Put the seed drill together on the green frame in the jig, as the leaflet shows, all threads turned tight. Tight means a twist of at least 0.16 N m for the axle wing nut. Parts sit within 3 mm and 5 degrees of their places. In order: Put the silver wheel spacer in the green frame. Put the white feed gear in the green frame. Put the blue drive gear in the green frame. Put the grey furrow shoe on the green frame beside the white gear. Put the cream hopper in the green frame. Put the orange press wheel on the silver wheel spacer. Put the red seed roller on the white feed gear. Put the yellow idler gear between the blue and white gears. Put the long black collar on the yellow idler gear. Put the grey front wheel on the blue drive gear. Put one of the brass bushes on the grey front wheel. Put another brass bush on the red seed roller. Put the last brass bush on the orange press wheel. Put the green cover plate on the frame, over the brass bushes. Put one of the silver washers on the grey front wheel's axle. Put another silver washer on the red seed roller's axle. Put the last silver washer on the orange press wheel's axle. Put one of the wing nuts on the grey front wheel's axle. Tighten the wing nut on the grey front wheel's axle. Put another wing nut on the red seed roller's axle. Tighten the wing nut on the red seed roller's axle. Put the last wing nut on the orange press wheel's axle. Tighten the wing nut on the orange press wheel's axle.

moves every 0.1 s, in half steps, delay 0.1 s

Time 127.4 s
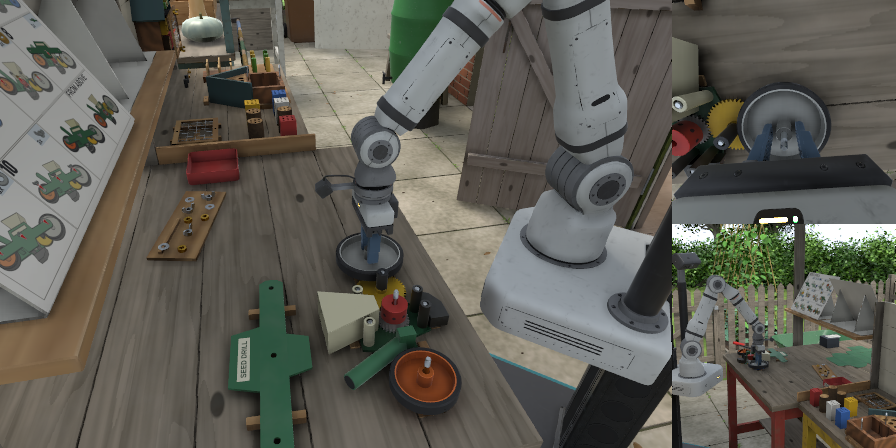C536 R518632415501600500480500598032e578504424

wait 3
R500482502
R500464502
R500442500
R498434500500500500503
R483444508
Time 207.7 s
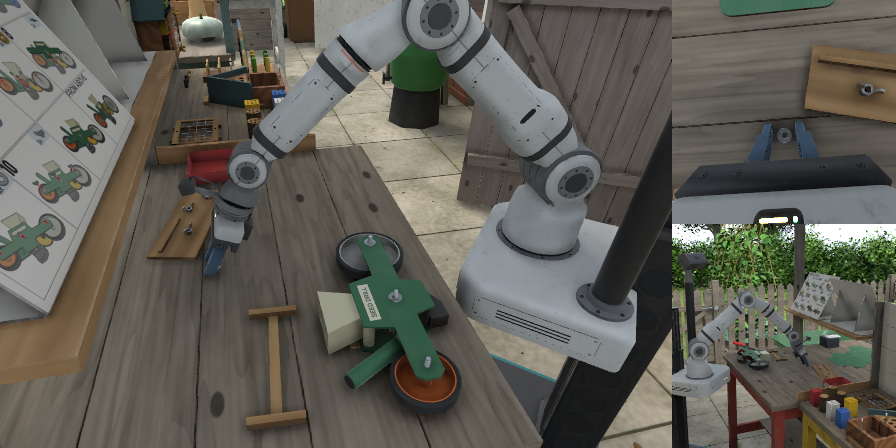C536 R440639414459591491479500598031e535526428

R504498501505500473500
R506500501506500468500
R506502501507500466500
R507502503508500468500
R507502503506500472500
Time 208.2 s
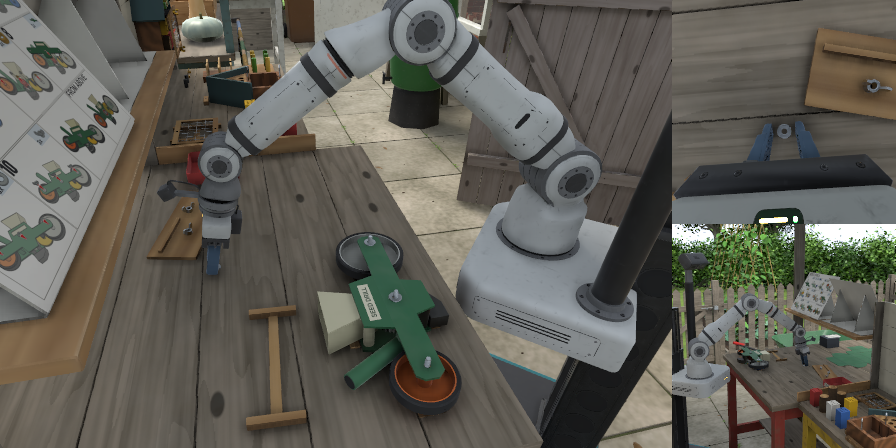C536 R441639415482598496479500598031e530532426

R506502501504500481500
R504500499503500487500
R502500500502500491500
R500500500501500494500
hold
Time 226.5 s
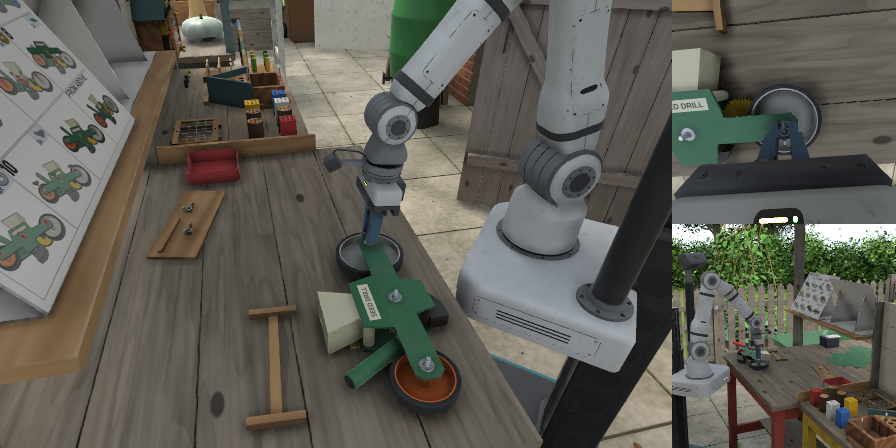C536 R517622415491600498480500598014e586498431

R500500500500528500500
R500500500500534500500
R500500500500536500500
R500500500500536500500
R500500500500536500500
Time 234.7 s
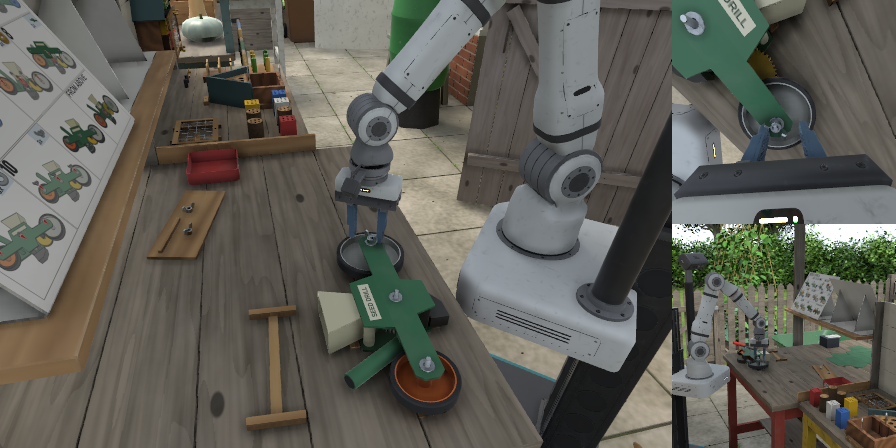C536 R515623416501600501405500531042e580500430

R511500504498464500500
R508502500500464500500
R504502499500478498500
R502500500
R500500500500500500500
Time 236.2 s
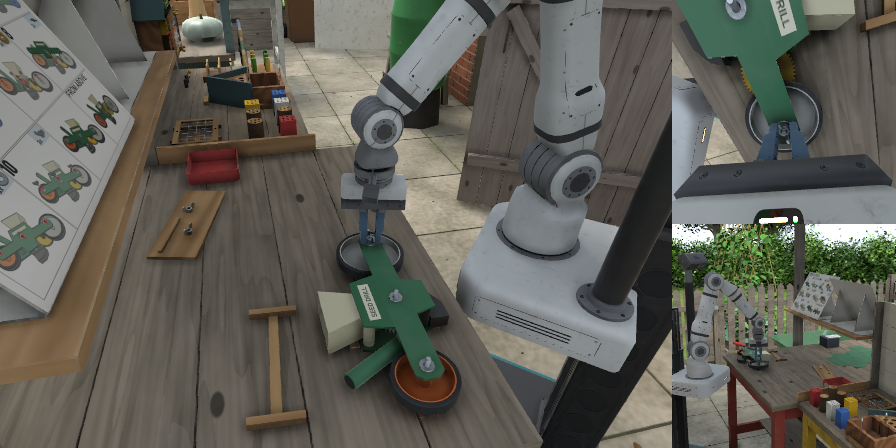C536 R518624415501600500400501505015e581499430

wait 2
R498500500500528500500
R498500500500560500500
R498500500500586502500
R498500500500604502500
R498500500500612500500
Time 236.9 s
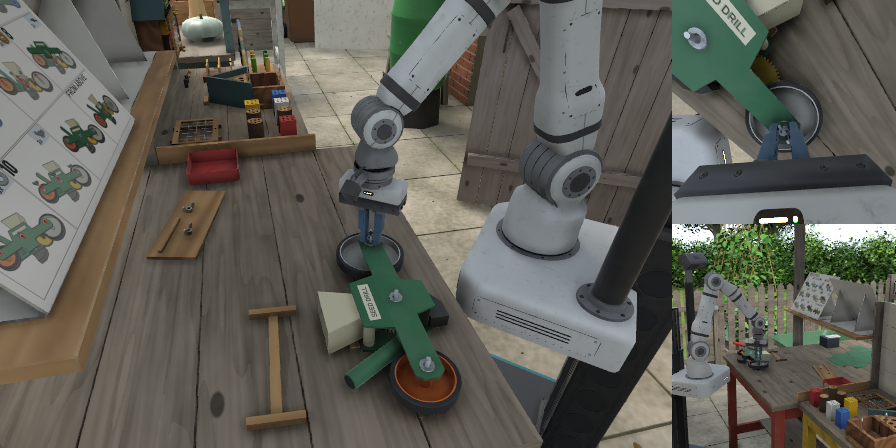C536 R518624415501600500413500550015e581499430

R498500500500614500500
R498500500500614502500
R498500498500610502500
R498500498500596500500
R500500498500578500500
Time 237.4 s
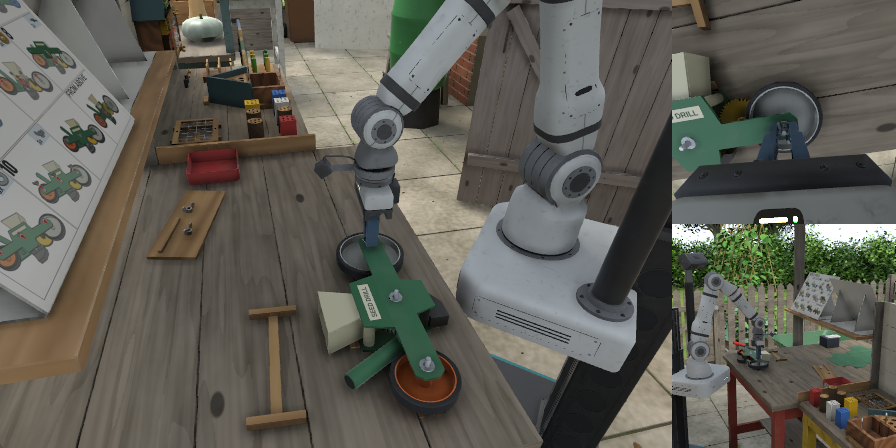C536 R517624415501600500497500600015e581499430

R500500498500562500500
R500500498500550500500
R500500498500530500500
R500500498498514500500
hold
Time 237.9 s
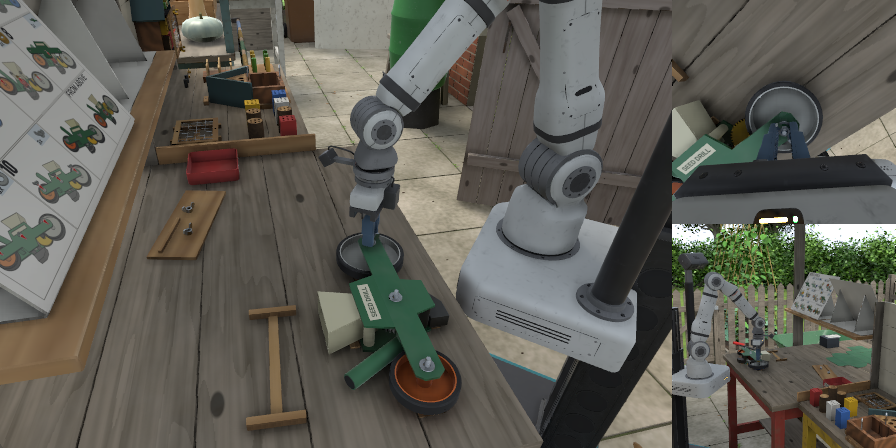C536 R517624415501600501537499593015e581499430

hold
R500500498498506500526
hold
hold
hold
R500500500500502500500
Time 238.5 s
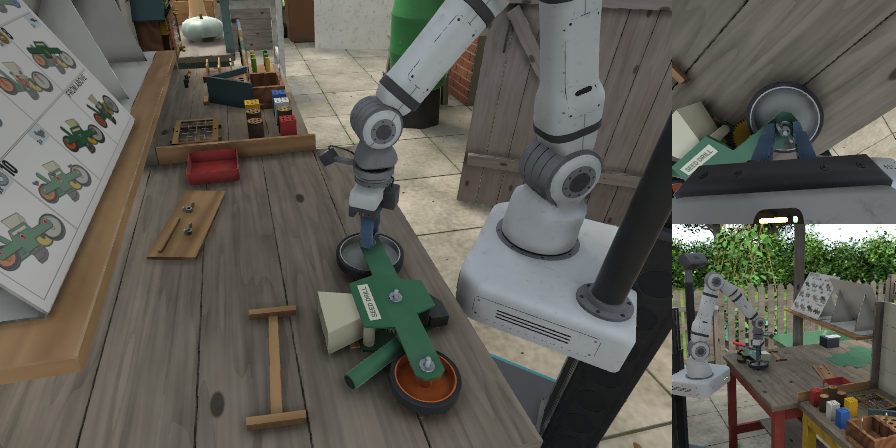C536 R517624415501600500539499592030e581499430

hold
hold
hold
R500484502
R498468502500500500490
R487464507500496502500
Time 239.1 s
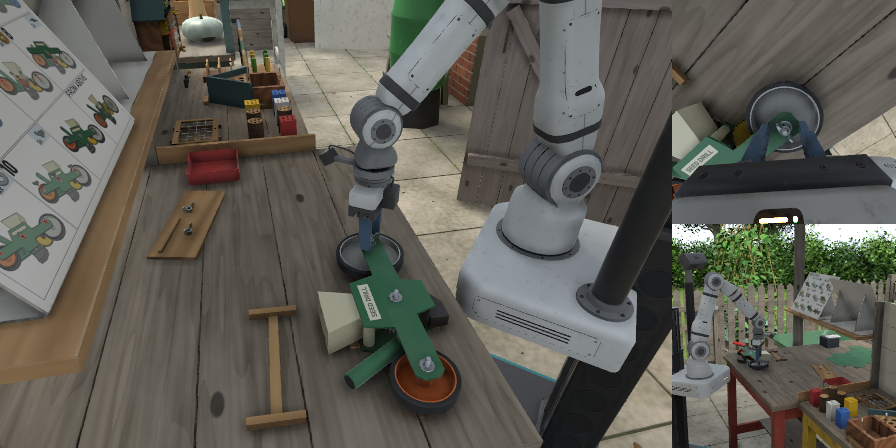C536 R517623415501600500540499592041e582499430

R473470516500490502500
R445484530501482504500
R421496545503474505500
R405500552504468507500
R399500556502466510500
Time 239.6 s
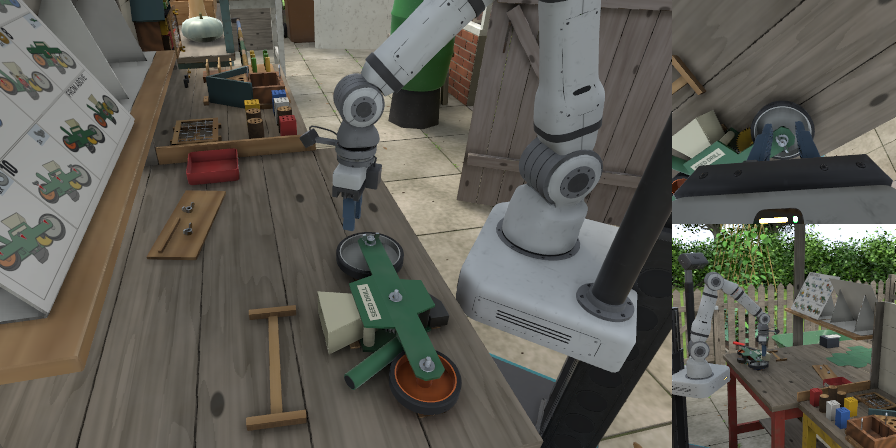C536 R506617421498600501528500596031e579500432

R399500556502466510500
R399500556502466510500
R397500556500466510500
R397500556500466510500
R397500556500466508500
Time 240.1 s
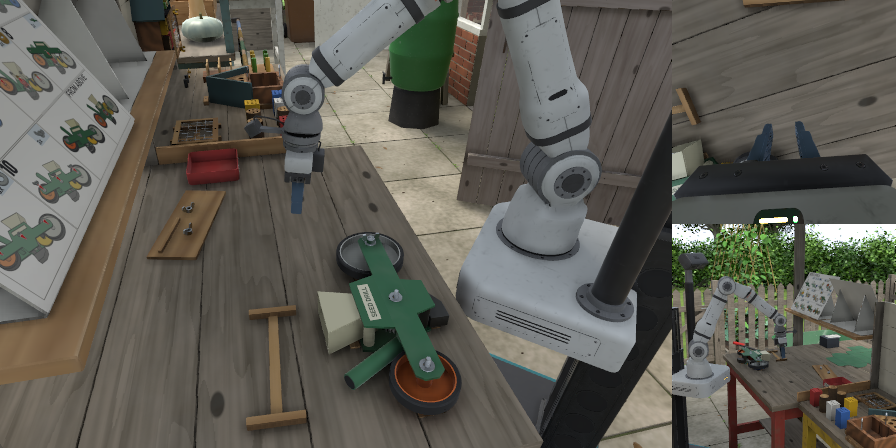C536 R479617436490600500497500600031e562506436

R399500554500466508500
R399500554498466511500
R399500554498466511500
R399500554498466509500
R399500554498466509500
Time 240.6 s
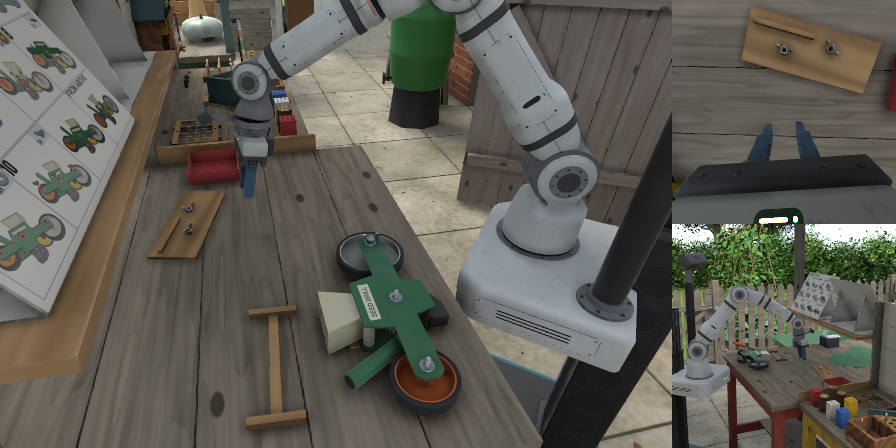C536 R452617450483598493466500594031e545518444

R401500553496466509500
R404504550496468509500
R412518541495472507500
R426534528497478507500
R449542513499486504500
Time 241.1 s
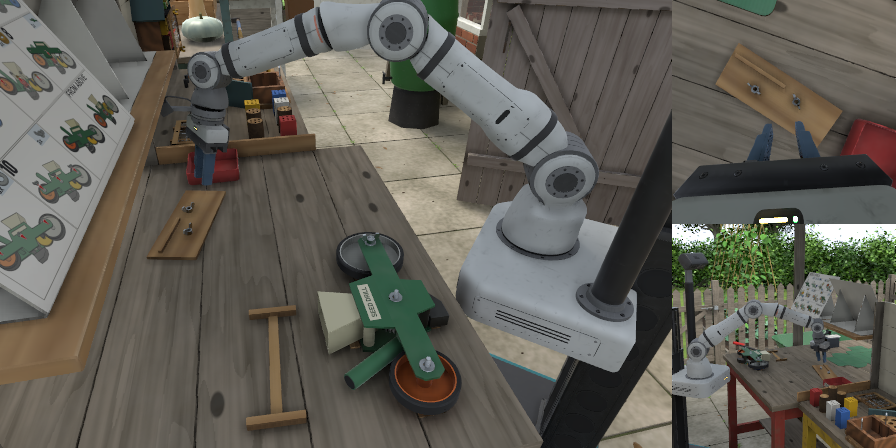C536 R426618463481597484440501580031e526539453

R474538501
R489526496
R495516497500500502500
hold
R500502498
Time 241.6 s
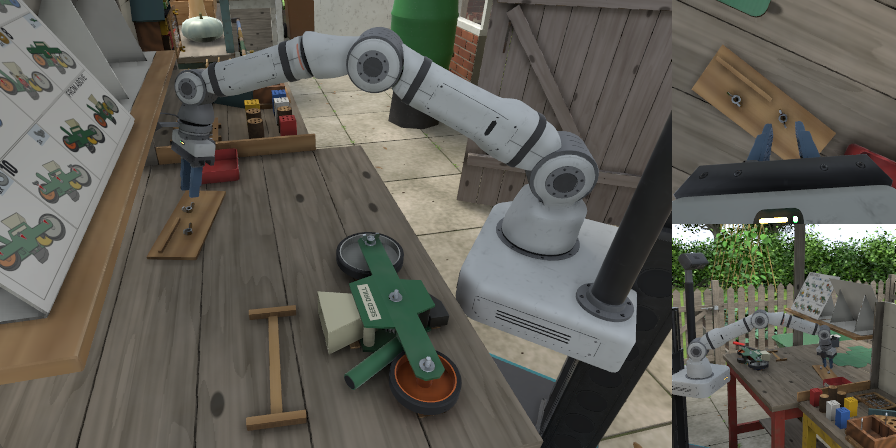C536 R419627464480596482434500576031e519551455

hold
hold
hold
R500508498500502500492
R497520495
R494532493
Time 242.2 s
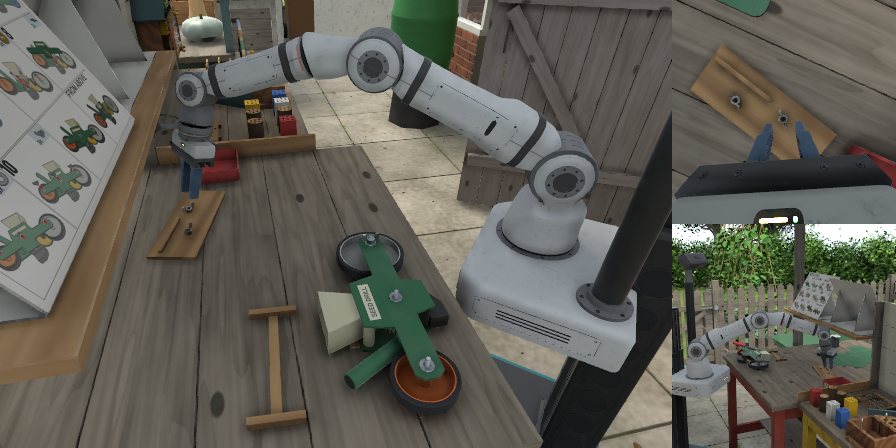C536 R419628464480596482435500576031e519551455

R492536491500502500500
R493530493
R495524495
R497516496
R498510498
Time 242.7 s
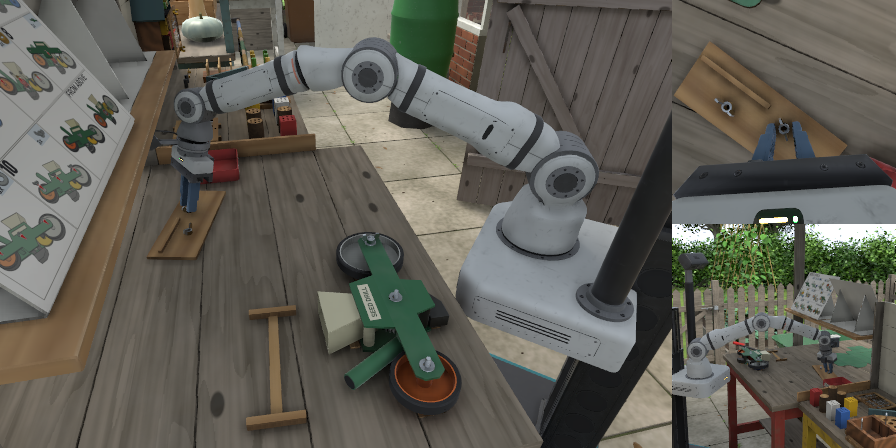C536 R417636462480596483436500577023e517556454

hold
hold
R500502500500500500476
hold
hold
hold
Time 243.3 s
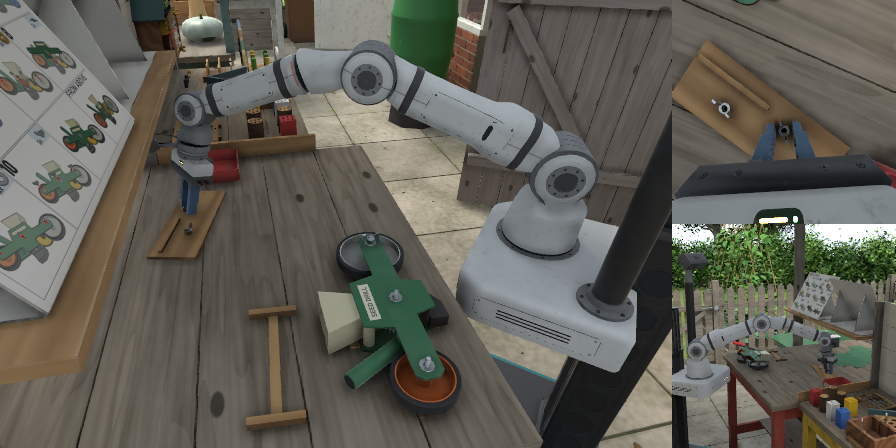C536 R417637462480596483436500577020e517556454

hold
hold
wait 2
R502486500
R506466501
R517432503
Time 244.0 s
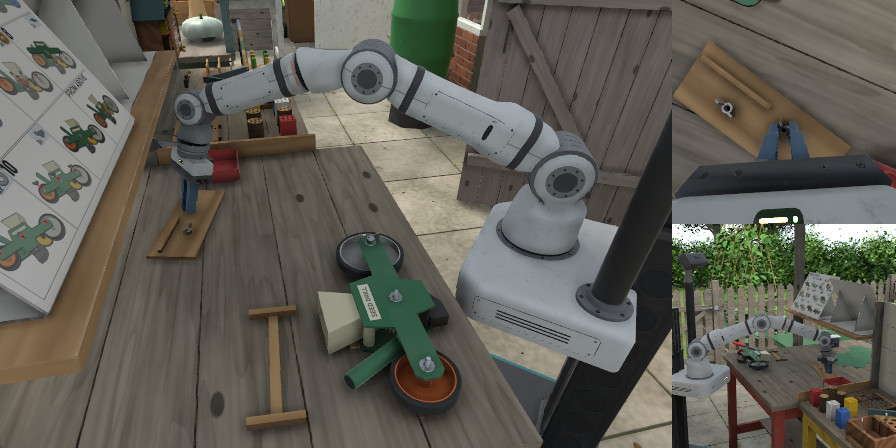C536 R417635462480596483436500577014e517556454

R533414501
R554416485500502500500
R570432463500506500500
R580460443500508498500
R586484431500510498500
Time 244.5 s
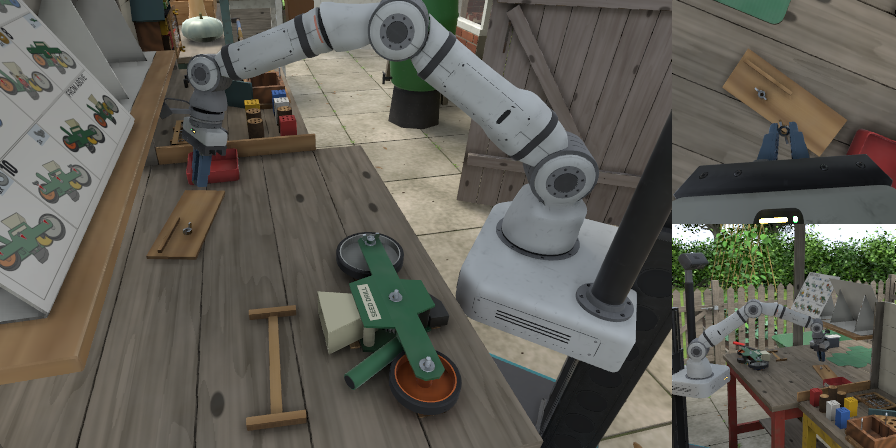C536 R429616457478596483438500579014e528536451

R587498427500510498500
R589498424500510500500
R589498424500512500500
R589498424500512498500
R587498427500510498500
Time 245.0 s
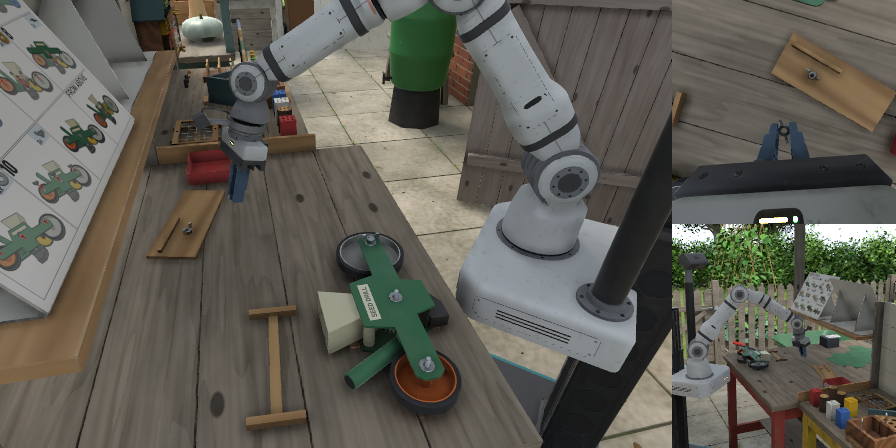C536 R453616438477596486447500585014e547516441

R587498427500510498500
R587498427500510498500
R587498425500510500500
R587498425500510500500
R589496426500510498500
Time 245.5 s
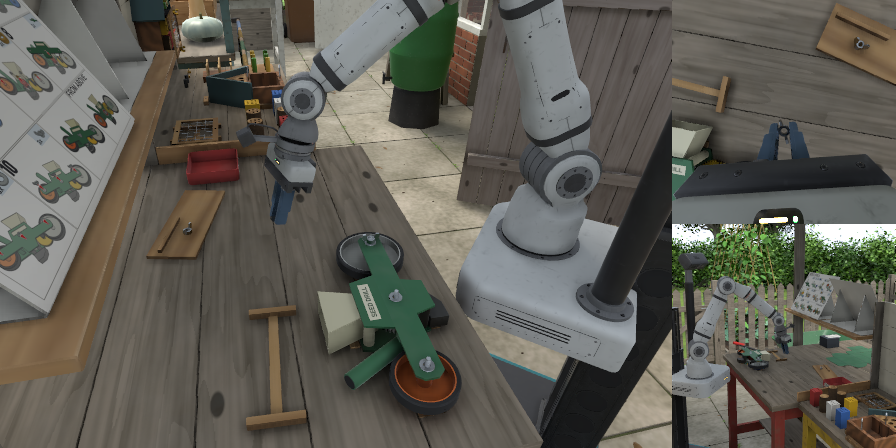C536 R476615418475596489455499589014e564505433

R587496427498510498500
R587498425498510498500
R587498425500510500500
R587498427500510500500
R587498427500512498500
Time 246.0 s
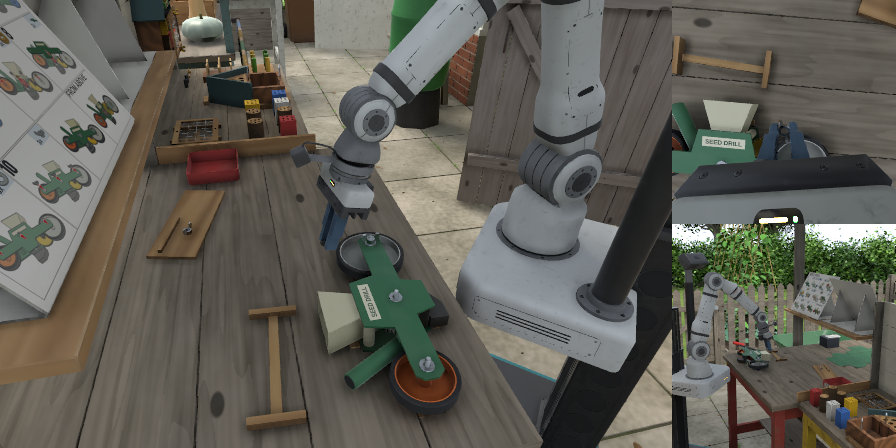C536 R500614399474596491464499593014e581499428

R587498427500512498500
R582498430500510498500
R571498438498508498500
R552506455498506498500
R535514470
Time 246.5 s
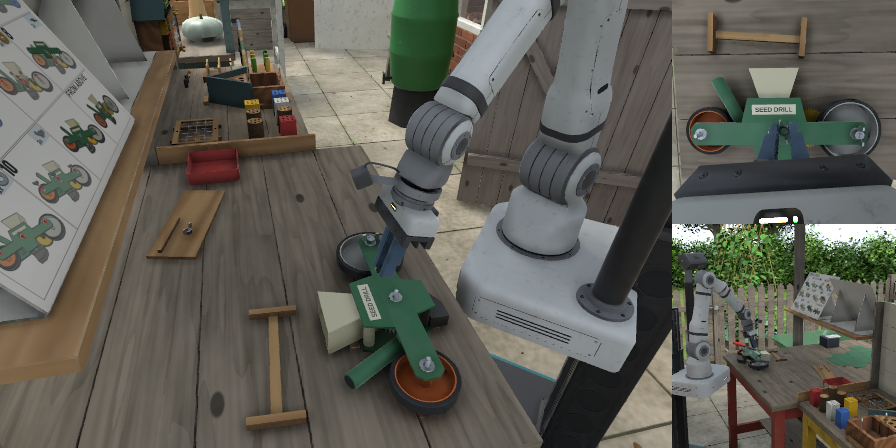C536 R521614381474596493473499596014e593497427

R517518484500502500500
R507514493
hold
R500502500
hold
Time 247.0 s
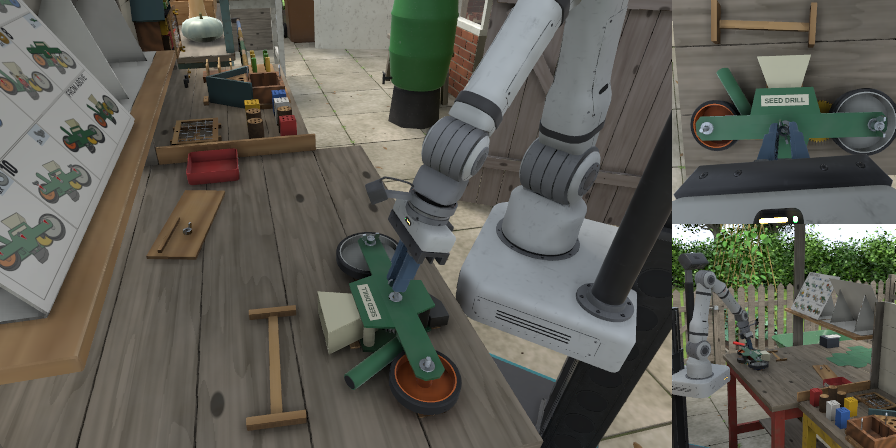C536 R524617378474596494474499597014e593497425

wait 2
R500508502
R501514504
R501518504
R500516502
R500514500
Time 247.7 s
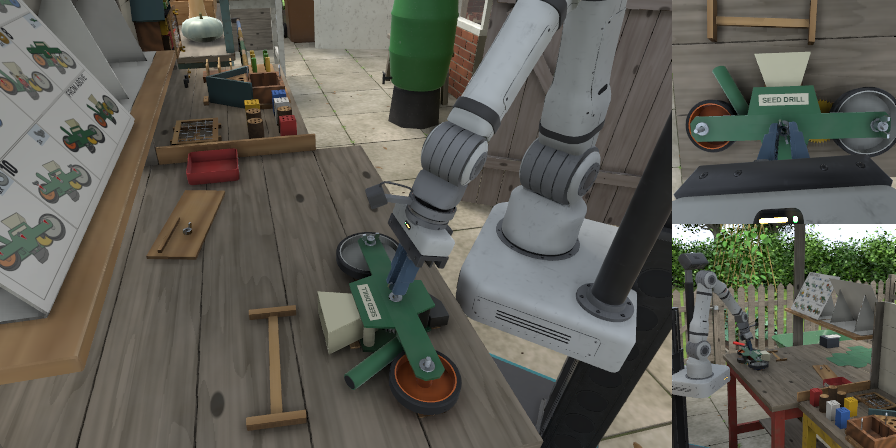C536 R525620379474596494474499597014e592498424

R500512500500500498500
hold
hold
R498500500500506500500
R498500500500512500500
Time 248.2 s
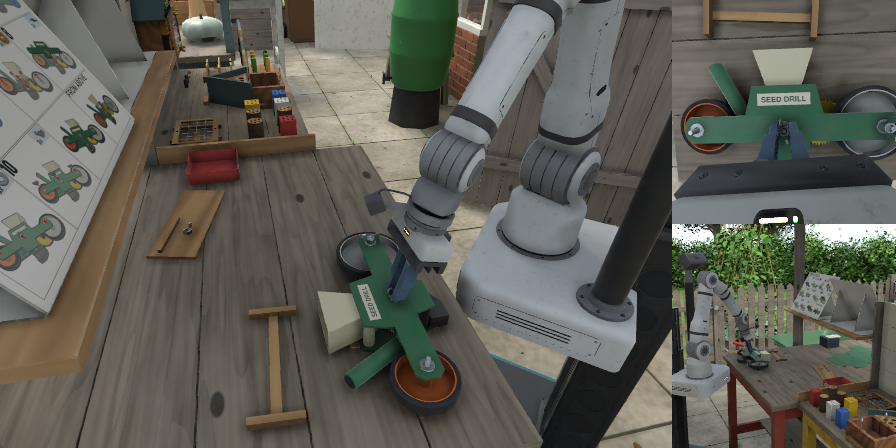C536 R525622379475596493474500597014e590498423

R498500500500520502500
R498500502500528500500
R498500502500534500500
R498500502500536500500
R498500502500536500500
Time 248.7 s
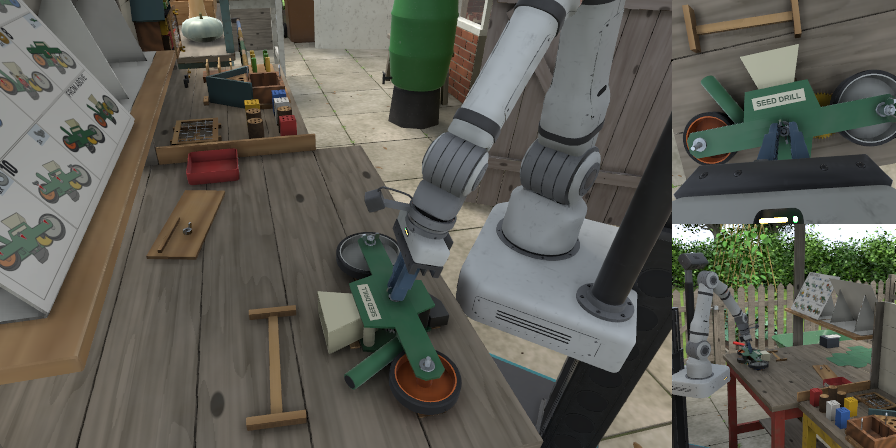C536 R525622379474596499494500600014e589498421

R500500502500536500500
R500500502500538502500
R500500502500536500500
R500500500500532500500
R500500500500528500500
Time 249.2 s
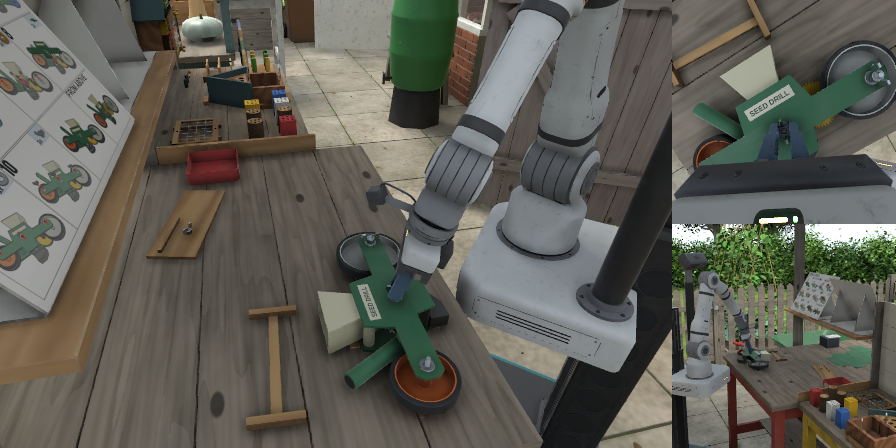C536 R525622379474596508527499596014e588499419

R500500500500522500500
R500500500500516500500
R500500500500510500500
R500500500500504500527
R500500500500502500500
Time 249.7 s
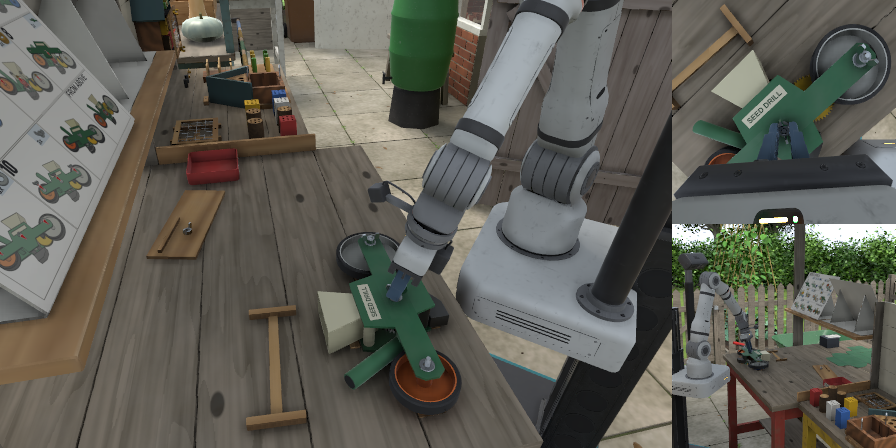C536 R525622379476596513545499590014e587500417

hold
hold
hold
hold
hold
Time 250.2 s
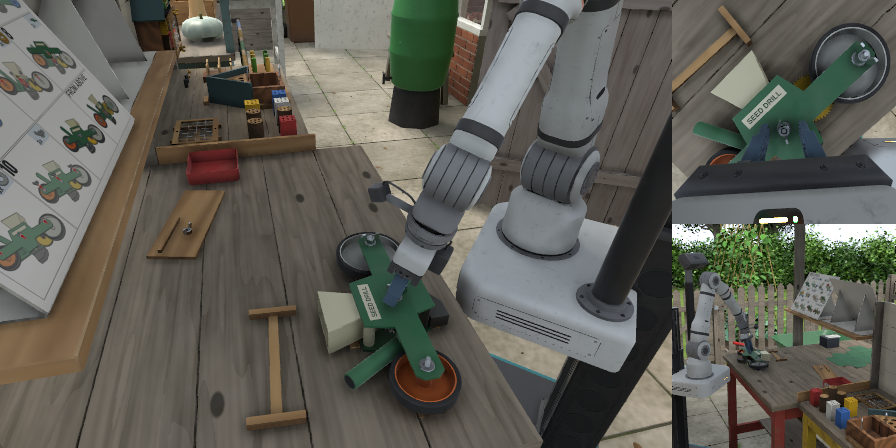C536 R525622379476596513545499589041e586500417

R500500500497498496500
R500500500496494491500
R500502500493488485500
R500502500492486479500
R500500498489484478500
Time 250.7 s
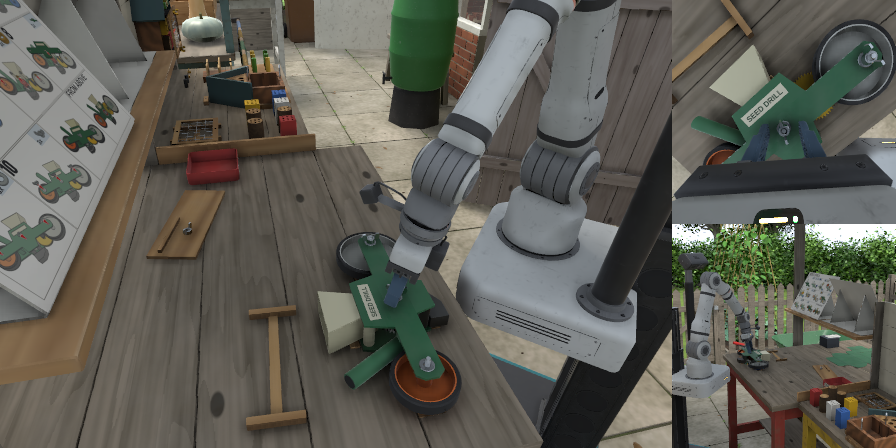C536 R525623379484598508540499592041e586500417

R502500498491486477500
R502500500494488483500
R502500500496492489500
R502500500496494493500
hold
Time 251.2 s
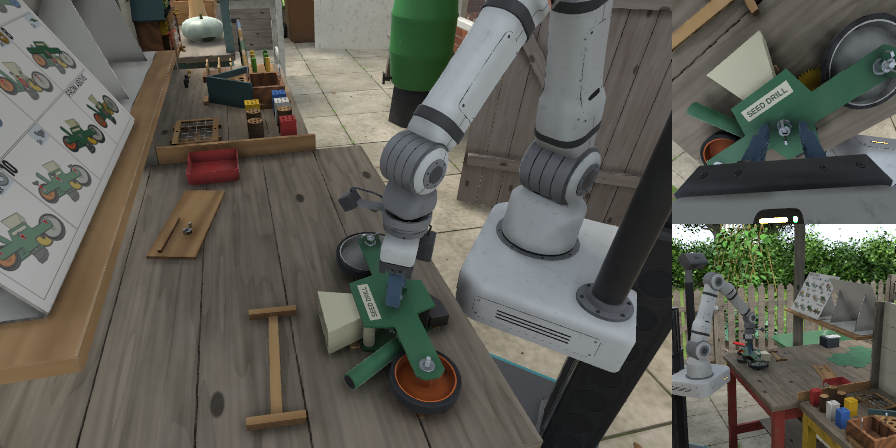C536 R525623379499600501530500595041e582501418

R500500500500498498500
R500498500500500498500
hold
hold
hold
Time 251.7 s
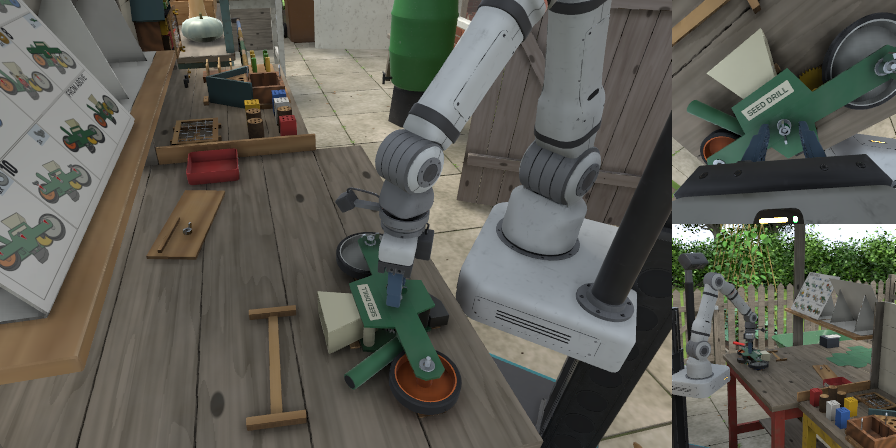C536 R525622379501600500529500596041e581501418

R484500513500492500500
R471498528500484500500
R475500536500480500500
R489500537500478500500
R499500537500478500500
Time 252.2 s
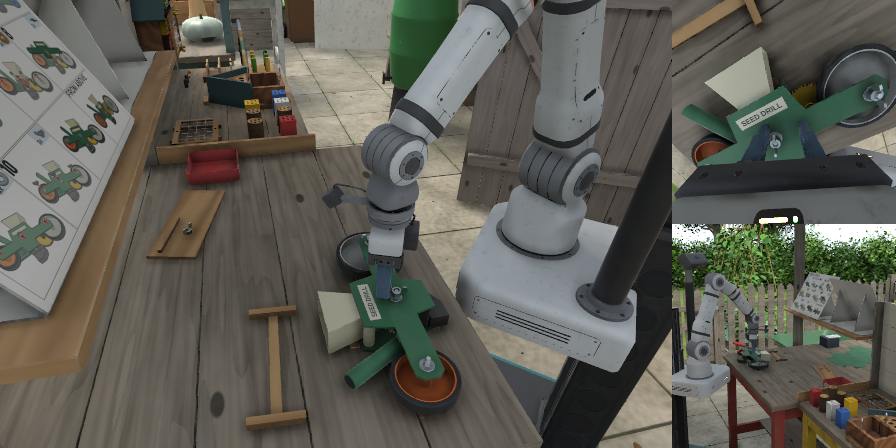C536 R521623384501600500518500598041e579501419

R510500537502480502500
R537500523502480502500
R560498504500480500500
R552498483500478500500
R524500468500478500500
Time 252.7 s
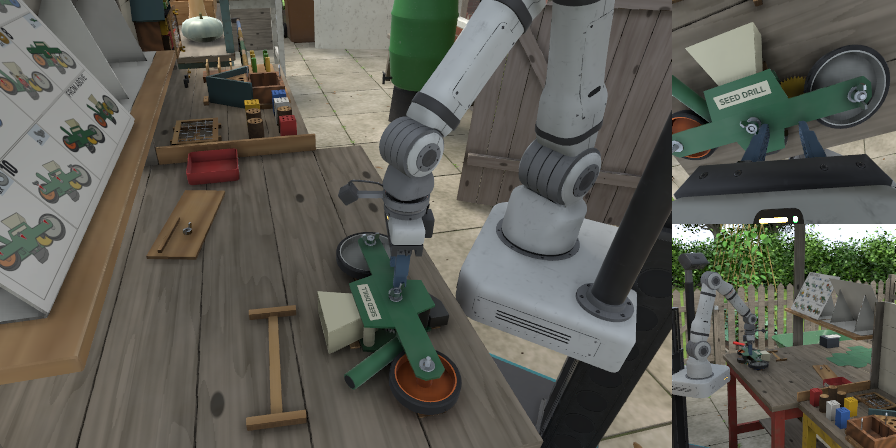C536 R529622390500600500499500600041e585499423

R500502461500480498500
R488502460500480498500
R461500467500480500500
R434500479500478500500
R437500503500480500500
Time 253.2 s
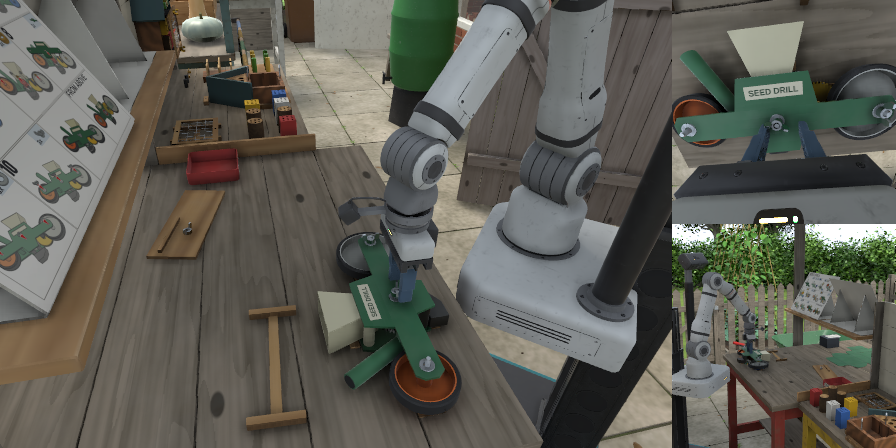C536 R525623381501600501479499598041e582500419

R460500523500480500500
R483498534498480500500
R494500538498480500500
R524502538500480500500
R551500530502478500500
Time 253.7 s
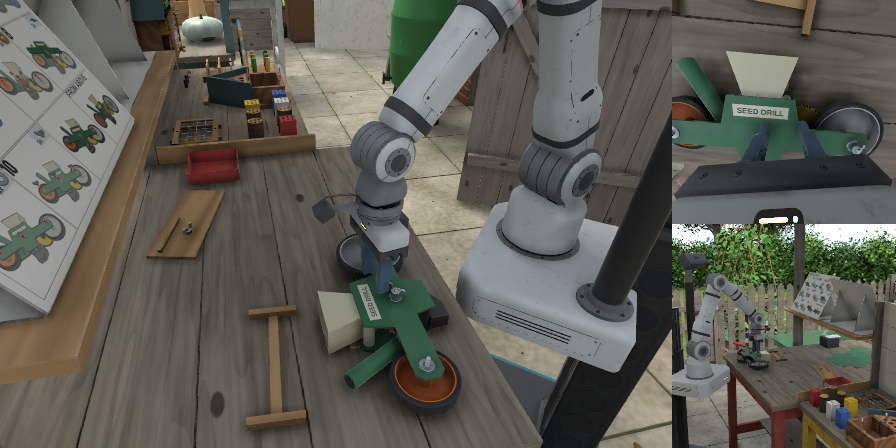C536 R518623387501600500461501592042e577502420

R553498507502478500500
R533498483500480500500
R517502466500480500500
R506502460500480500500
R478500453500480500500
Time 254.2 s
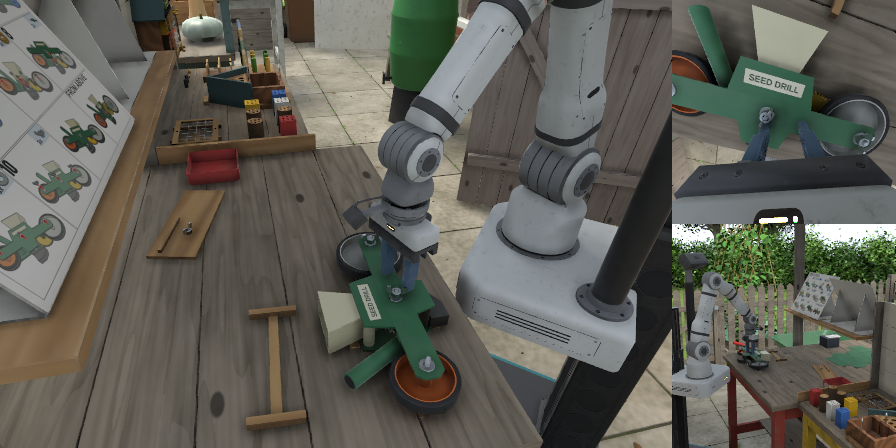C536 R527623386501600501444500583041e584500422

R449500453500480500500
R443500473500480500500
R455502501500478500500
R468500523498478500500
R478500531498480500500
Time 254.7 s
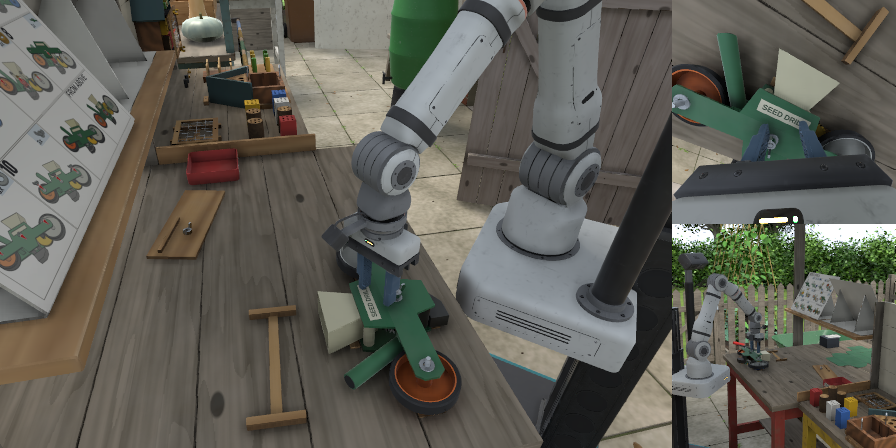C536 R517623380501600501429500571042e576503416

R503500544500480500500
R532498548500480502500
R543498530500480502500
R539500500500480500500
R532502477502480498500
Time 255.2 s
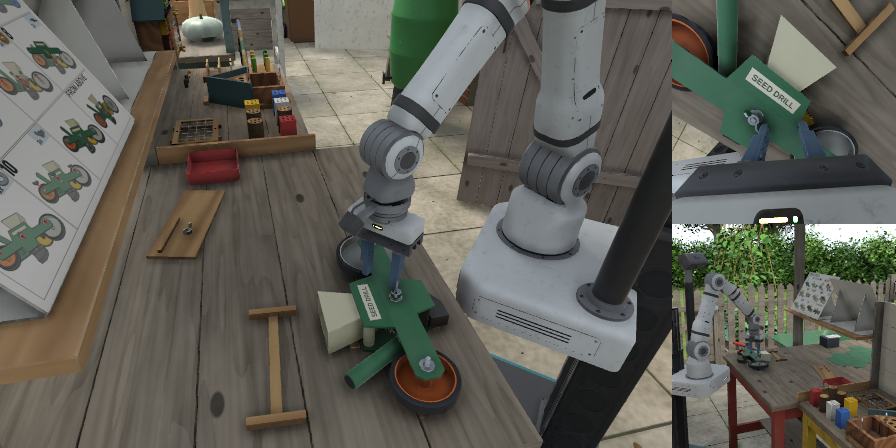C536 R521623388500600500417500556041e579501421

R524502466500480500500
R502500449500478500500
R476500435500478500500
R459500451500480500500
R459500482500480500500
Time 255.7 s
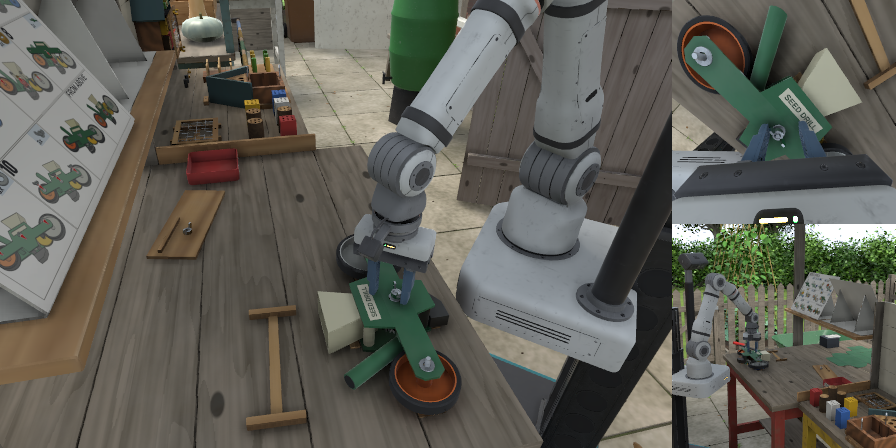C536 R521623377500600501408500539041e579502417

R462500506498480500500
R465500517498480500500
R484500540500480500500
R506500560500480500500
R526498546500480500500
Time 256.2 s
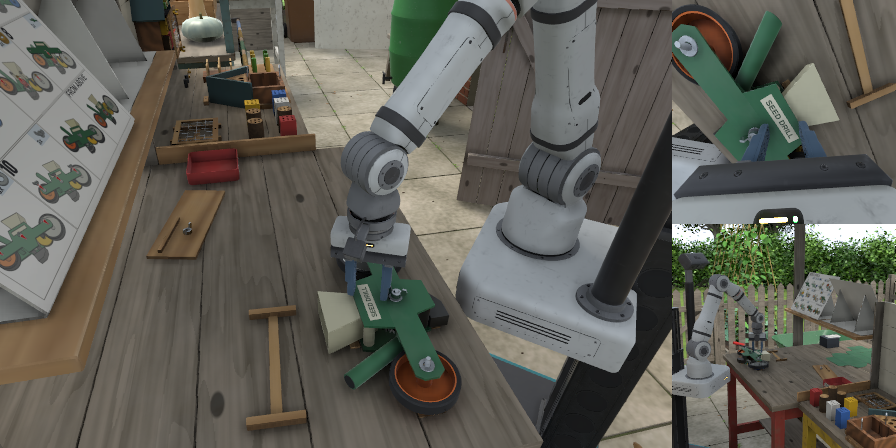C536 R514623381501600500402501521041e574504416

R534500517500478500500
R538500494502478500500
R537500482502480500500
R524500466500488500500
R509500455500494500500
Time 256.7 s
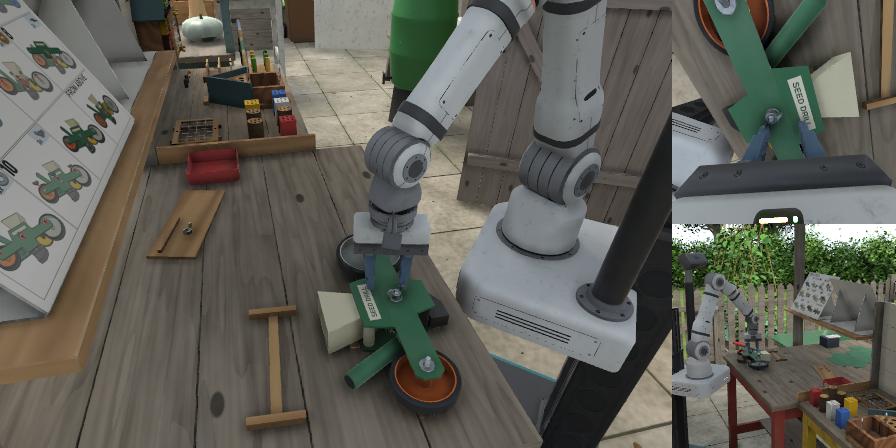C536 R522623383501600501400501503041e579501419

R506500470500484500500
R511500494500472500500
R511500506498464500500
R509502504498464498500
R504502501500478498500
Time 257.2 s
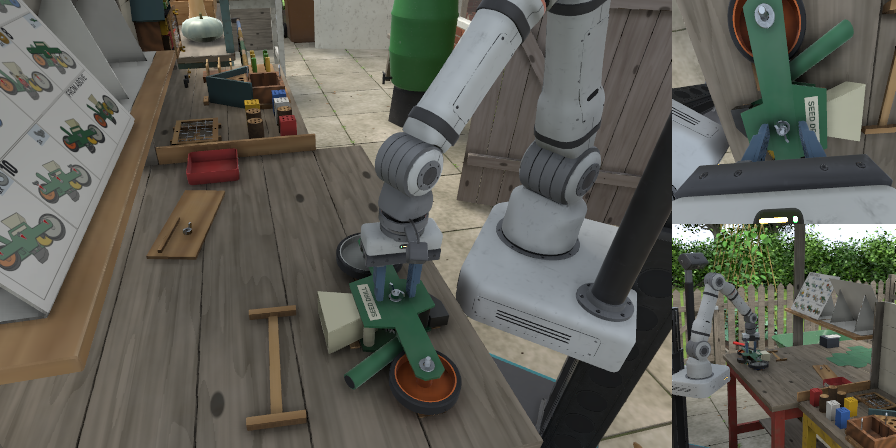C536 R525624379500600500402500481041e580501417

hold
hold
hold
R500500500500500500460
R500500500500500500460
R500500500500500500461
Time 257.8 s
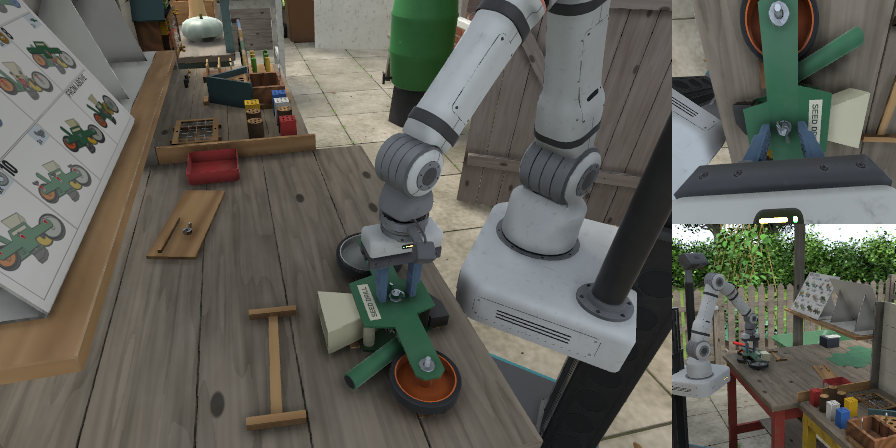C536 R525624379501600500403501475034e580501417

hold
hold
hold
hold
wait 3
R500500500500528502500
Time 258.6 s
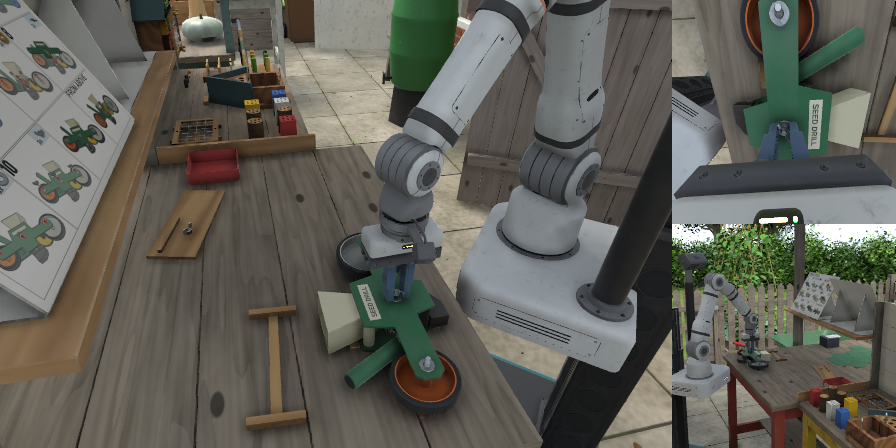C536 R525624379501600500403501475015e580501417

R500500500500560502500
R500500500500588500500
R500500500500604500500
R500500500500612500500
R500500500500614500500
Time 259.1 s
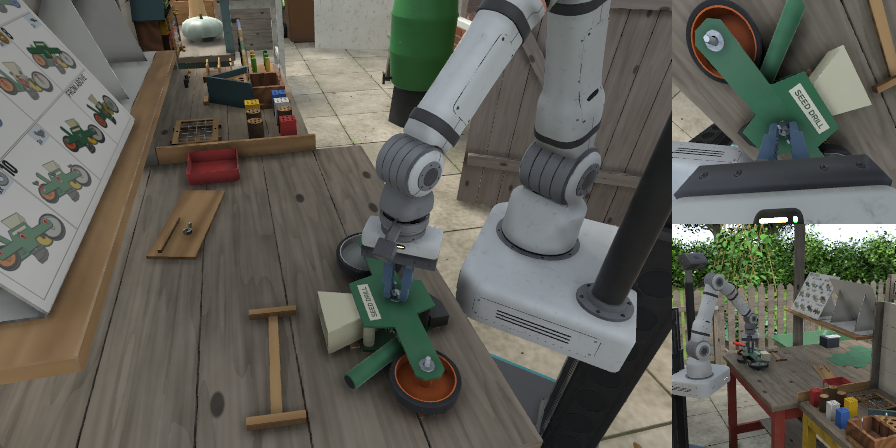C536 R525624379501600500409500542015e580501417

R500500500500614500500
R500500500500610500500
R500500500500596500500
R500500500500580500500
R500500500500564500500
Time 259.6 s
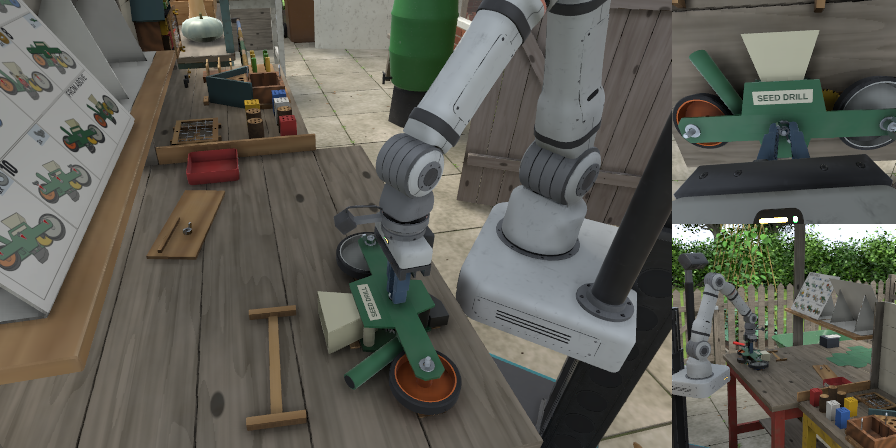C536 R525624379501600500482500598015e580501417

R500500500500550500500
R500500500500530500500
hold
hold
R500500500500508500527
hold
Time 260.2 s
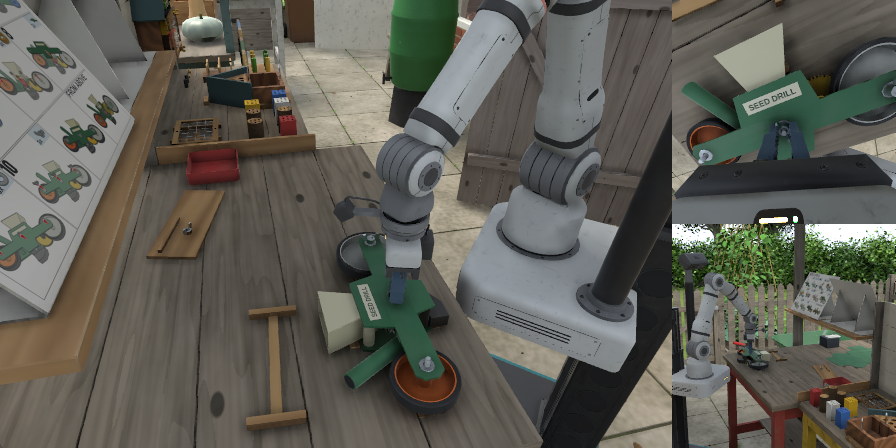C536 R525624379501600500509500600015e580501417

hold
hold
hold
hold
hold
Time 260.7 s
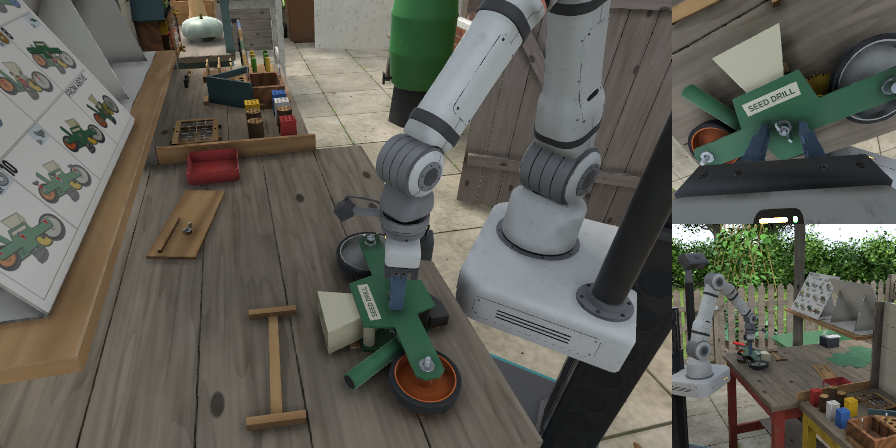C536 R525624379501600500512500599042e580501417

hold
R500484500
R498466500
R493450506500498500500
R482446514500494500490
